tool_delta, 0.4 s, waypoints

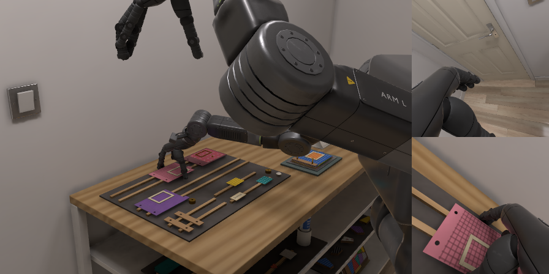R -111 627 1350, -3 100 2, -76 -4 65, 96, tips 16 -13 123, 24 106 124, 6 106 125, -10 40 66, -21 39 60. L -72 115 715, 0 100 0, 100 0 -9, 96, tips 15 12 123, 21 -106 124, 4 -106 125, -13 -107 122, -28 -104 102. Base. Camera 646, 0 35 94, 100 0 0

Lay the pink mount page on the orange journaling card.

R500500501500500500481t499511502i499492501m500492500r500499500l501500500 L500500500500500500500 B500500500
